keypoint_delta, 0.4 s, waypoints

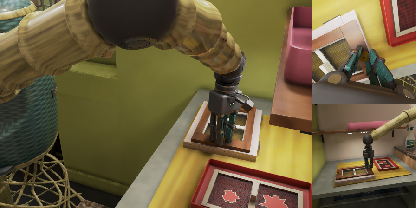R 198 496 779, 0 100 0, -86 0 -51, 23. Camera 564, 0 45 89, 100 0 0

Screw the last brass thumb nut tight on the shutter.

R500501500515500510485500493
